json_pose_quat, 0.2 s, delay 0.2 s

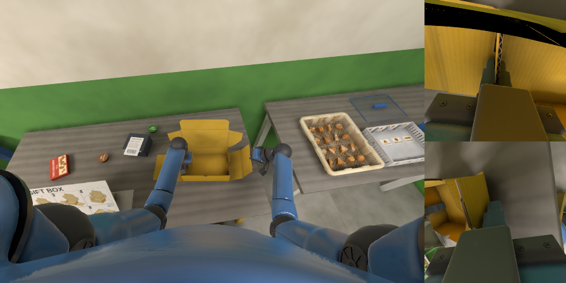R 510 -153 844, 21 56 -80, 5 -82 -57, 0. L 470 175 796, 0 0 -100, 3 -100 0, 6. Base. Camera 95 3 1668, 53 3 -85, 6 -100 0
{"right": {"position": [0.510, -0.153, 0.844], "rotation": [0.298, -0.948, 0.008, -0.109], "gripper": 0.000}, "left": {"position": [0.470, 0.175, 0.796], "rotation": [0.002, 1.000, 0.017, -0.001], "gripper": 0.006}, "base": [0.000, 0.000, 0.000]}

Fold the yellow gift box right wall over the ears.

{"right": {"position": [0.512, -0.149, 0.848], "rotation": [0.303, -0.947, 0.009, -0.110], "gripper": 0.030}, "left": {"position": [0.469, 0.175, 0.786], "rotation": [-0.002, 1.000, 0.017, -0.005], "gripper": 0.000}, "base": [0.000, 0.000, 0.001]}
